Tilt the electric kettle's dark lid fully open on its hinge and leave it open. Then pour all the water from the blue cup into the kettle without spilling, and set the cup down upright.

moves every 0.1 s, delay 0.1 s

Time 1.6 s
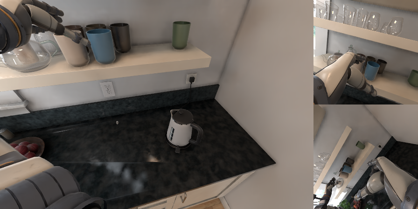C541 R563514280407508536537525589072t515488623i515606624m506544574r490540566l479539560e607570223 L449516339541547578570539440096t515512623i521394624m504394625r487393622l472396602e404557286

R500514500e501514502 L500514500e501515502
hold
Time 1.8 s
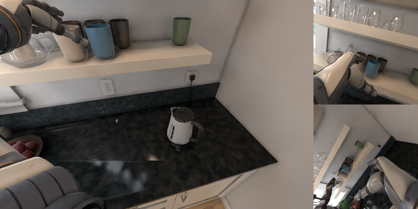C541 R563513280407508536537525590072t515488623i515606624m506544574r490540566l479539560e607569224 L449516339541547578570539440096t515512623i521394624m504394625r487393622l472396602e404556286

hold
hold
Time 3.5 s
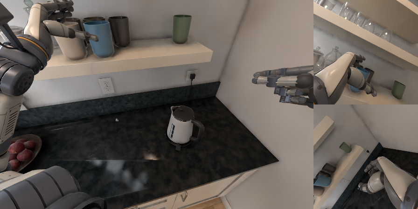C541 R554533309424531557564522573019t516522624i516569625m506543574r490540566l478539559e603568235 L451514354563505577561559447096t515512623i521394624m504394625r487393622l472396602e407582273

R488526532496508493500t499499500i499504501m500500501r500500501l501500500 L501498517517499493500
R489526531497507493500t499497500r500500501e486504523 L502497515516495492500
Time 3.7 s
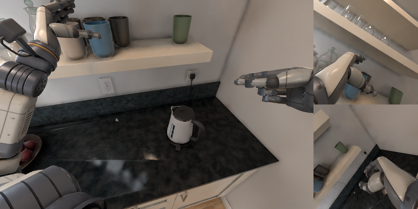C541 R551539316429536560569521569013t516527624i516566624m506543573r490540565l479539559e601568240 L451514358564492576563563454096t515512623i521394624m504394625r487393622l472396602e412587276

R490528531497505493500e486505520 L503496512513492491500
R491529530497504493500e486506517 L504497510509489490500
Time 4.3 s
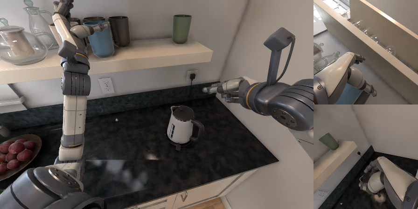C541 R546559336442551563578513562021t515522624i515572626m506543575r490540566l479539559e592571251 L453510364539464585583554485096t515512623i521394624m504394625r487393622l472396602e444602294

R493532526497499493500 L504499502499485490500
R494533527497498494500 L505500502498484490500
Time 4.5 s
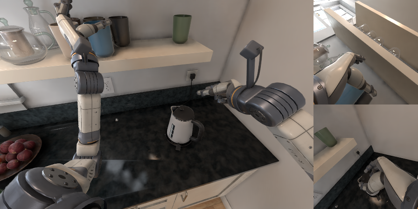C541 R544566342444556562578510562021t515521624i515572626m506543575r490540566l479539559e589572254 L453510365526461588588547495096t515512623i521394624m504394625r487393622l472396602e455603298

R494534527498496494500 L505501502497484490500
R495534525498495494500e490501508 L506501502496485490500e540491509
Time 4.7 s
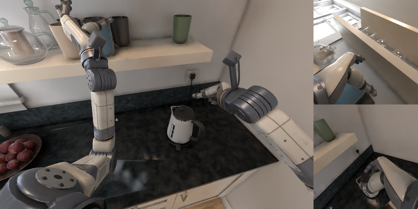C541 R543573348446560559577508563021t515521624i515572626m506543575r490540566l479539559e586573256 L454510365512461591591540505096t515512623i521394624m504394625r487393622l472396602e467601300

R495536524497495494500e495491509 L506502502496485490500e525488511
R496536524497495494500e494489510 L505502501496485490500e518486512
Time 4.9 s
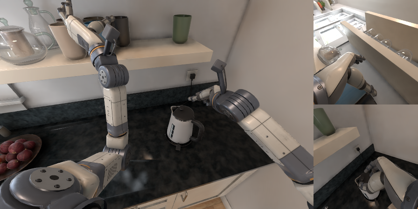C541 R542581354446563556575505566021t515521624i515572626m506543575r490540566l479539559e585572258 L455510366499464593593534514096t515512623i521394624m504394625r487393622l472396602e473599302

R496535524497494494500 L505503502495485490500e514484513
R496534524497494495500 L506503502495486490500e513482513
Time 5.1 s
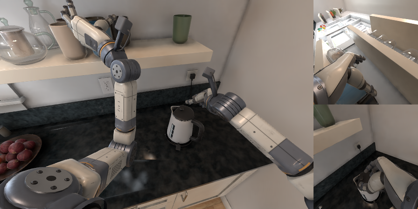C541 R541589359447567552572503569021t515521624i515572626m506543575r490540566l479539559e582571260 L455510366485467593593527524096t515512623i521394624m504394625r487393622l472396602e476595305

R497534523498494495500 L507504502495486490500e510481514
R497531521498495495500 L507505503494487489500e509479514
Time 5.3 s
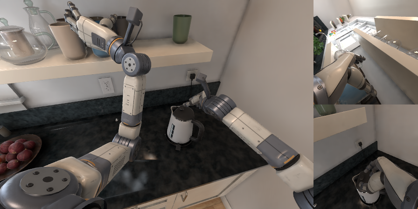C541 R540597364448570548569502572021t515521624i515572626m506543575r490540566l479539559e577571263 L456511366473472592592521533096t515512623i521394624m504394625r487393622l472396602e478591308

R497527518498496496500 L506506504493487489500e509477514
R497521515499496497500e482496510 L506507505493487489500
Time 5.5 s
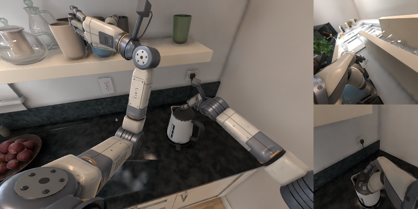C541 R539604368449573545566501575021t515521624i515572626m506543575r490540566l479539559e573572266 L458513367461479590589515542096t515512623i521394624m504394625r487393622l472396602e480586311

R499514510499498498500e488494508 L507508505493487489500
R500507506499499499500e493494504 L509508505493487490500
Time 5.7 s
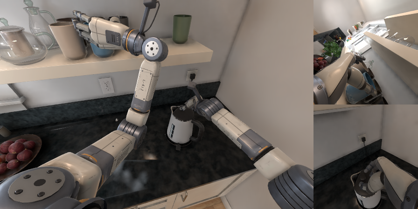C541 R539608371449575542564500577021t515521624i515572626m506543575r490540566l479539559e570570268 L458515368451487586586510551096t515512623i521394624m504394625r487393622l472396602e485582312

L509509506492487489500
L508510507492488489500
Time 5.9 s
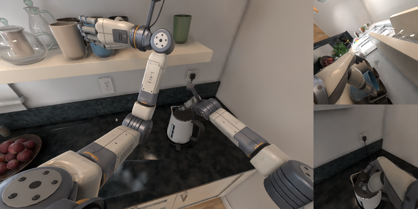C541 R539609372449575542563500577021t515521624i515572626m506543575r490540566l479539559e569569268 L460517368441495581580507559096t515512623i521394624m504394625r487393622l472396602e489576314

R500500500 L508512508492489488500
L508512507493490489500
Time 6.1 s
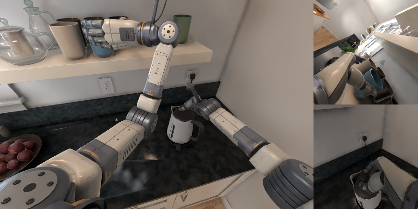C541 R539609372449575542563500577021t515521624i515572626m506543575r490540566l479539559e569569268 L461520370434505575575504566096t515512623i521394624m504394625r487393622l472396602e492570315

L508511507494492491500
L506509506495494493500
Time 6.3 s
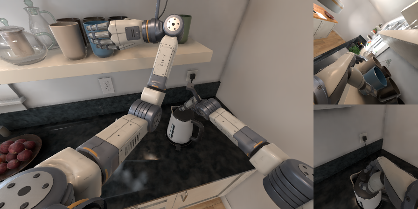C541 R539609372449575542563500577021t515521624i515572626m506543575r490540566l479539559e569569268 L463523371429514569570501572096t515512623i521394624m504394625r487393622l472396602e494564315

L504507504496496495500
L502504502497498497500
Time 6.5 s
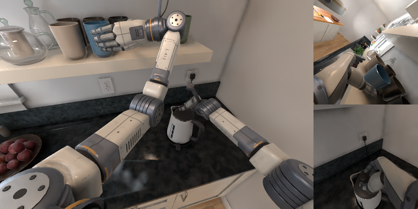C541 R539609372449575542563500577021t515521624i515572626m506543575r490540566l479539559e569569268 L464525372427520565566500575096t515512623i521394624m504394625r487393622l472396602e495561316

L501502501
hold
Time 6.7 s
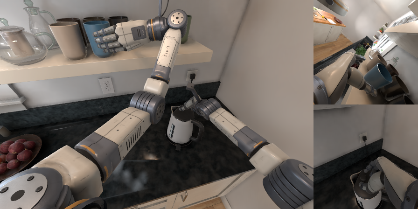C541 R539609372449575542563500577021t515521624i515572626m506543575r490540566l479539559e569570268 L464526372426522564565500576096t515512623i521394624m504394625r487393622l472396602e496560316

hold
hold
R501502501
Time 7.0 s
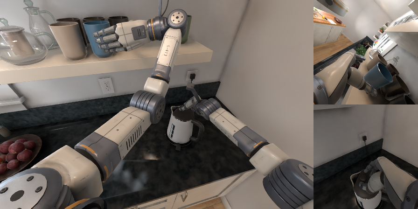C541 R539609372449575542563500577021t515521624i515572626m506543575r490540566l479539559e569570268 L464526372426522564566500575096t515512623i521394624m504394625r487393622l472396602e496560316

R501505502
R501509502e497498502
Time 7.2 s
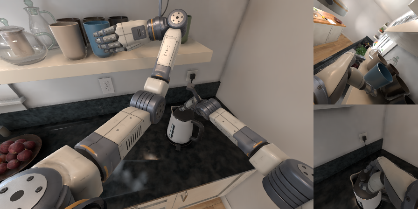C541 R539610373449575542563500577021t515521624i515572626m506543575r490540566l479539559e568570269 L464526372426522564566501575096t515512623i521394624m504394625r487393622l472396602e496560316

R502511503e495498503
R501512504
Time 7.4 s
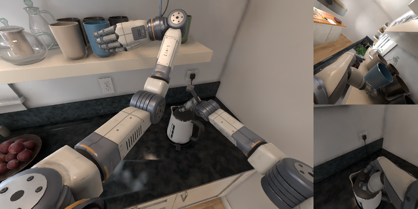C541 R540613373449575542563500577021t515521624i515572626m506543575r490540566l479539559e567569269 L464526372426522564566501575096t515512623i521394624m504394625r487393622l472396602e496560316

R499513503
R498510502
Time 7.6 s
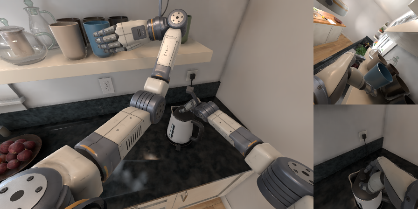C541 R539616374449575542563500577021t515521624i515572626m506543575r490540566l479539559e565570270 L464526372426522564566501575096t515512623i521394624m504394625r487393622l472396602e496560316

R499506501
hold
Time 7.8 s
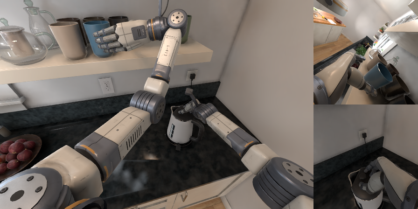C541 R539617374449575542563500577021t515521624i515572626m506543575r490540566l479539559e564571270 L464526372426522564566501575096t515512623i521394624m504394625r487393622l472396602e496560316

hold
R500500501t500505500i500494499
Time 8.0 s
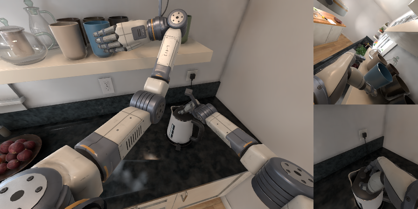C541 R539617374449575542563500577021t515521624i515572626m506543575r490540566l479539559e564571270 L464526372426522564566501575096t515512623i521394624m504394625r487393622l472396602e496560316

hold
Rt500505500i500494500
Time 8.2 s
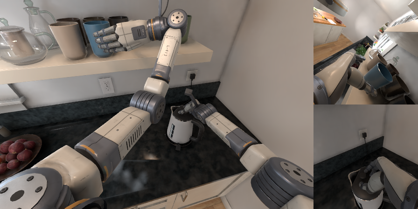C541 R539617374449575542564500577016t515525624i515568625m506543575r490540566l479539559e563571270 L464526372426522564566501575096t515512623i521394624m504394625r487393622l472396602e496560316

Rt500504500
Rt500504500i500497500
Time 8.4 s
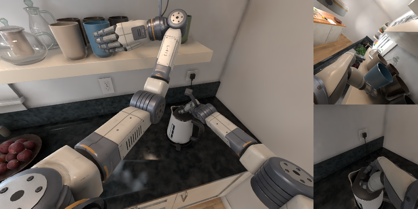C541 R539617374449575542564500577012t515527624i515565626m506543575r490540566l479539559e563571270 L464526372426522564566501575096t515512623i521394624m504394625r487393622l472396602e496560316

Rt500504499i500496499m500500499r500500499
Rt501508498i501491498m500500497r500500497l500500498
Rt501512497i502488497
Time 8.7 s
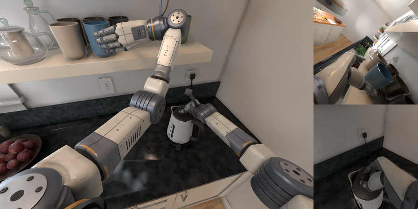C541 R539617374449575542564500577008t515530624i516563625m506543574r490540566l479539559e563571270 L464526372426522564566501575096t515512623i521394624m504394625r487393622l472396602e496560316

Rt500507498i501493498m500500497r500500497l500500497
Rt500506499m500500497r500500497
